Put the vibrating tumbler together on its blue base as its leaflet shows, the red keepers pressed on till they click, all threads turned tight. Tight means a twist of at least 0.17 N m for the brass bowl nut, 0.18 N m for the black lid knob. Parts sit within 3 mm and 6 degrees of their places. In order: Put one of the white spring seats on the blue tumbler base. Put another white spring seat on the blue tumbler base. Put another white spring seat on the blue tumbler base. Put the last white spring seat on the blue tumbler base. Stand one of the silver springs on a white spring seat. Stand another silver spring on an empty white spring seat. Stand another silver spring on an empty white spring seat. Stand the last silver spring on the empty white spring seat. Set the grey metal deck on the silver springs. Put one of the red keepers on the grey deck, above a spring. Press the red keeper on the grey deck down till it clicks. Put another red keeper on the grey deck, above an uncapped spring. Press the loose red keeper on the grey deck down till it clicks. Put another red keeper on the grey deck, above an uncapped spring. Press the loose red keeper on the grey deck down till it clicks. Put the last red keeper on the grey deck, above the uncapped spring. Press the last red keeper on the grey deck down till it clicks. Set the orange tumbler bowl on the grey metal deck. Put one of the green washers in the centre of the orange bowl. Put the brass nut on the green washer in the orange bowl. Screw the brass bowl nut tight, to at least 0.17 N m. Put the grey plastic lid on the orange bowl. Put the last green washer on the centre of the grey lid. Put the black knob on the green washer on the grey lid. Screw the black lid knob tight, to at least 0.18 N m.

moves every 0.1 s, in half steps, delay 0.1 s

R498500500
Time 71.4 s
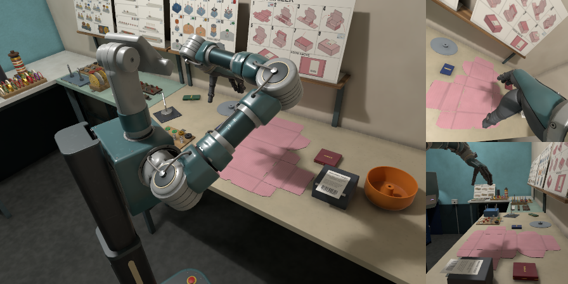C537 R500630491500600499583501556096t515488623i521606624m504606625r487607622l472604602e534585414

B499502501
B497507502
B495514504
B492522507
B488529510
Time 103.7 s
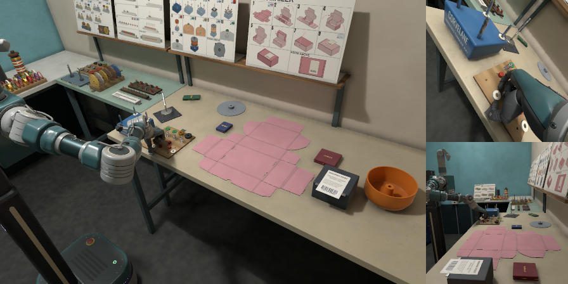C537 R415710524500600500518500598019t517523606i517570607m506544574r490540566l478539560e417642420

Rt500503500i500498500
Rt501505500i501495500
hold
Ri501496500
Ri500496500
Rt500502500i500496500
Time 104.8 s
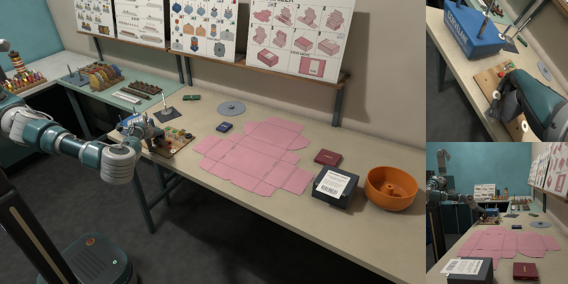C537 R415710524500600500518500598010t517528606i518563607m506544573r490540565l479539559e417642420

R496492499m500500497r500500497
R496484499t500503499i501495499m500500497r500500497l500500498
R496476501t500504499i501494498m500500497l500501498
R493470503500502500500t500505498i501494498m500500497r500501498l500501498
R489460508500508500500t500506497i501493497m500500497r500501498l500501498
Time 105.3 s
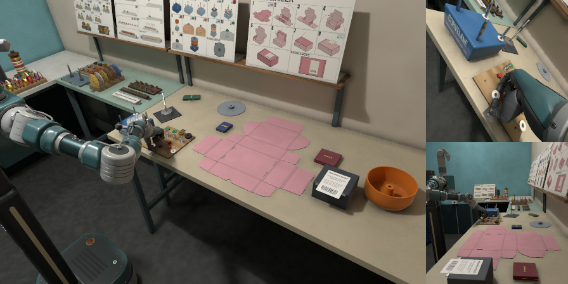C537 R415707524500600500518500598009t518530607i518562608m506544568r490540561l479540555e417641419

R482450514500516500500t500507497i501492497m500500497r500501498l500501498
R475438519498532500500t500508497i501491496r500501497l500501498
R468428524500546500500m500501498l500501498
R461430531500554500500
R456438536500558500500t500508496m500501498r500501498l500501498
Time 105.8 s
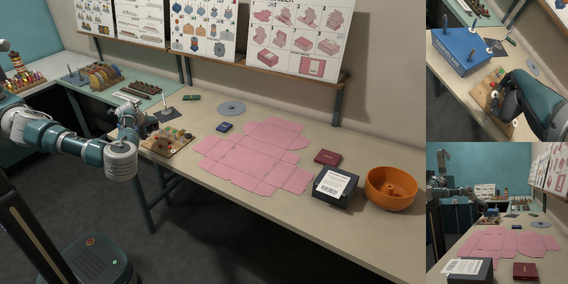C537 R409692528500600500543500590009t518530607i518562608m506544565r490542558l478541552e420643428

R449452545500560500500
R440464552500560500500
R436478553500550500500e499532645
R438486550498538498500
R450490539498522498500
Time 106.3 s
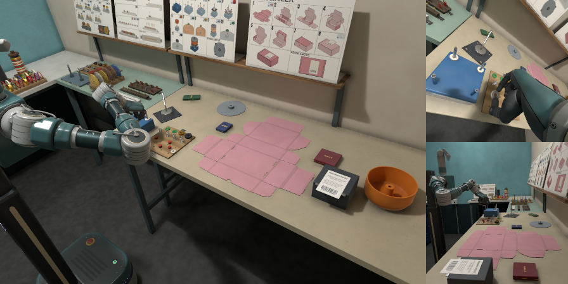C537 R396682541500600501580500559009t518530607i518562608m506545563r490543556l478542551e421652461

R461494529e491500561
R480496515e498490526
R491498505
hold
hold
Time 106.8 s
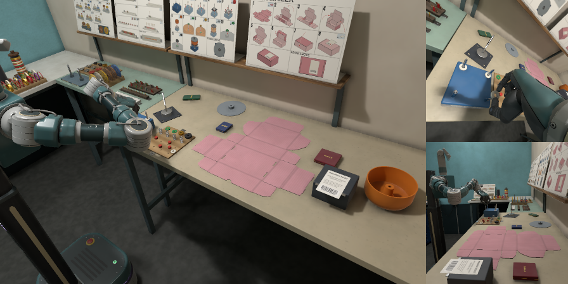C537 R390681546501600500584500554009t518530607i518562608m506545563r490543556l478542551e420652470

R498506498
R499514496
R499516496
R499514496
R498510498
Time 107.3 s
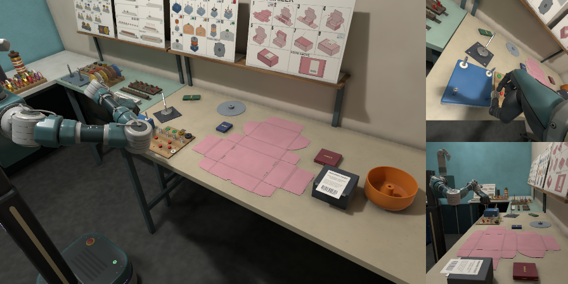C537 R390683545500600500584500554009t518530607i518562608m506545563r490543556l478542551e420653468

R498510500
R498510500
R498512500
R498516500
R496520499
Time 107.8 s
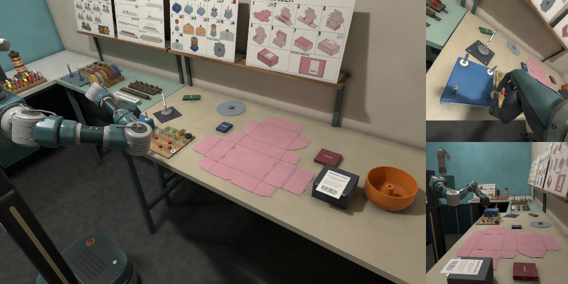C537 R390687545500600500584500554009t518530607i518562608m506545563r490543556l478542551e419655467

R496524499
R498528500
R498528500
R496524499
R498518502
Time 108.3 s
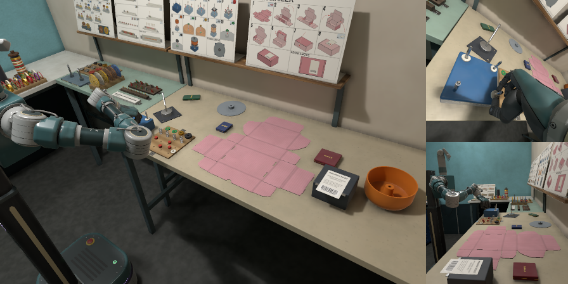C537 R390693545500600500584500554009t518530607i518562608m506545563r490543556l478542551e418658466

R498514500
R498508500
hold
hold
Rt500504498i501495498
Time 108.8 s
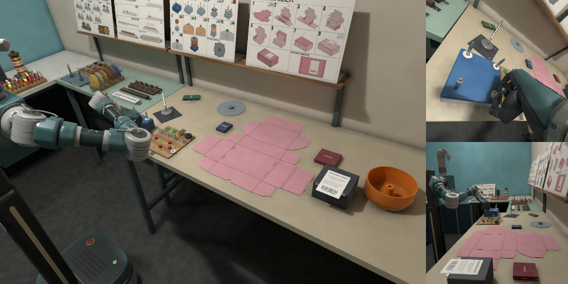C537 R390696545500600500584500554009t518530607i518562608m506545563r490543556l478542551e418658465

Rt500500501i500499500
Rt500499500i500501500
Rt500498500i500502500
Rt500497500i500503500
R496498499t500496500i500503500
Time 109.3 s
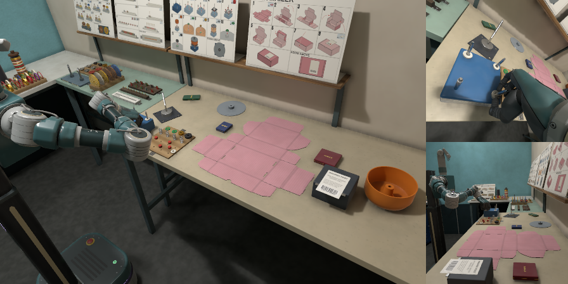C537 R390696545500600500584500554012t518528607i518564608m506545563r490543556l478542551e418659465

R496486499t499494501i499507500m500499504r500500503l500498503
R496472499t499496500m500498507r500499504l500499503
R498456500i499504499m500498508r500498507l500499503e509476507
R496448499m500500506l501498504
R498448500m500501504r499500504
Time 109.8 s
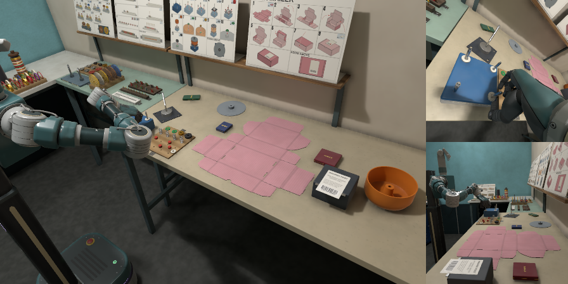C537 R390688545501600500584500554019t517523607i517571608m506543571r490541562l478540555e419655467

R496458499500498500500m500501503r500500502l501499503
R498472500r500500502
R498482498500498500500l500500502
R507488493500498500500r500500502
R518490485500496500500l500500502
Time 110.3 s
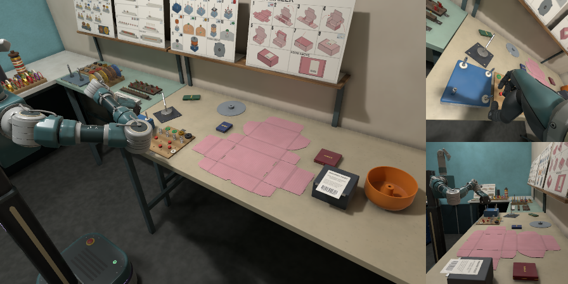C537 R391681544500600500583500555020t517523607i517571608m506544574r490541565l479539558e420652467

R534494475500494500500
R548496463500492500500
R566498451500488500500
R577498445500484500500e504462375
R584498440500480500500e495452366
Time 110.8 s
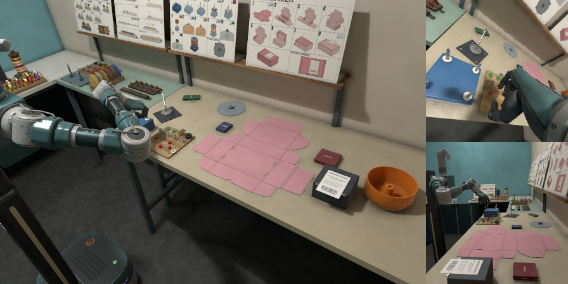C537 R405681534500600500578500563020t517523607i517571608m506544574r490541566l479539560e423646445

R586500438500480500500e485448368
R588514438500480500500
R583530441500480498500
R574552448500482498500
R563566455502486500500
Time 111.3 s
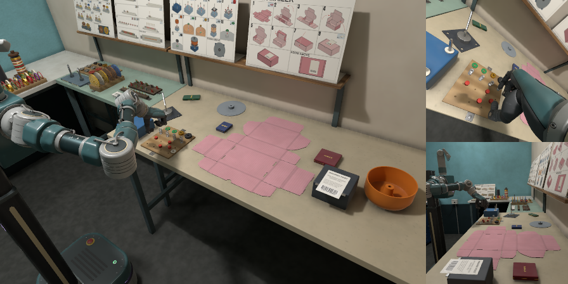C537 R428687519500600499565500576020t517523607i517571608m506544574r490541566l479539560e417636417

R550568463502490500500
R541560470500494500500
R530548478500496498500
R522534485
R511518492
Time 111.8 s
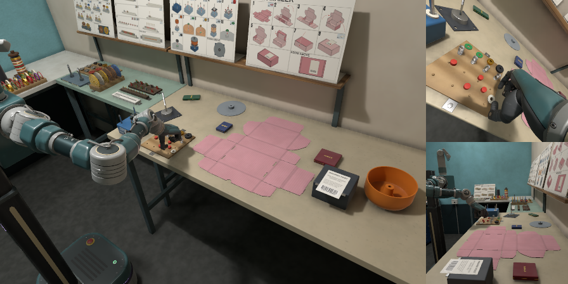C537 R438701512500600500560500580020t517523607i517571608m506544574r490541566l479539560e414634412

hold
hold
hold
R496512499
R496524499
R496528499
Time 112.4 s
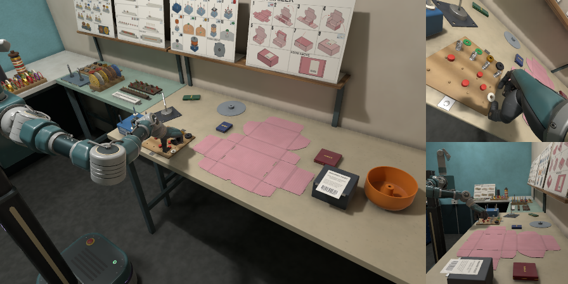C537 R439705511501600500561500580020t517523607i517571608m506544574r490541566l479539560e414635412

R498520500
R498514500
R496510499
R496510499
R498510500
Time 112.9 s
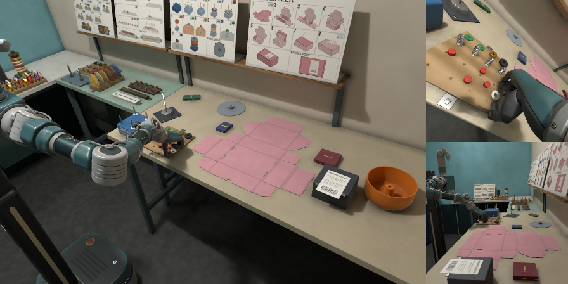C537 R439709511500600500561500580020t517523607i517571608m506544574r490541566l479539560e415636412

R498508500
hold
hold
Rt501505500i501495500
hold
hold
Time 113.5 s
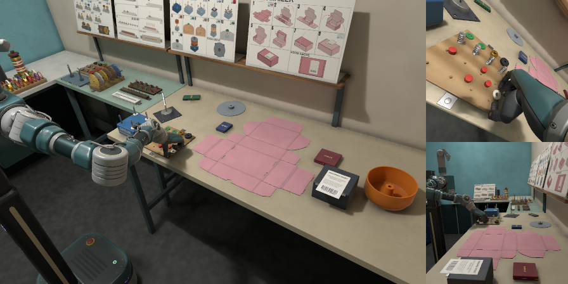C537 R439710511500600500561500580017t517525606i517568607m506544574r490541566l479539560e415636413

Ri500495500
hold
Rt500502500i500496500
Rt500503500i501496500
Rt500499500i500500501
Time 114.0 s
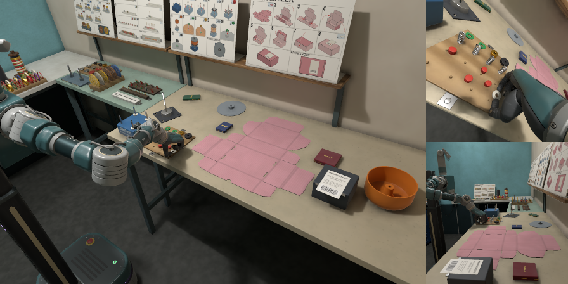C537 R439710511500600500561500580010t517528606i518563607m506544574r490541566l479539560e415636413

Rt500501499i500498499m500500499r500500499l500500499
Rt500505498i500495497m500500497r500500497l501500497
Ri501495498
Rt500506498i501494498m500500497r500500497
R498496500i501492497m500500497r500500497l500500498
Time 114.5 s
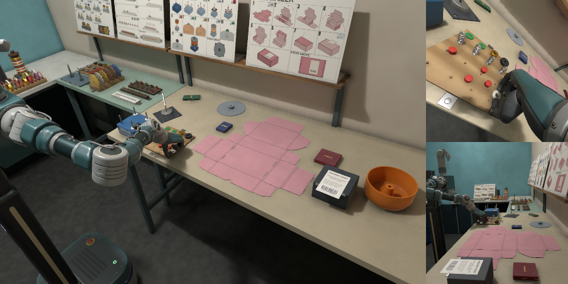C537 R439710511501600500561500580009t517529606i518563608m506544571r490541564l479539557e415636413

R498488500t500506497m500500497l500500498
R496480501i502491496m500500497r500500497l500500498
R492476503m500500497r500500497l501501498
R485472508
R475466517m500500497r500501497l500501498
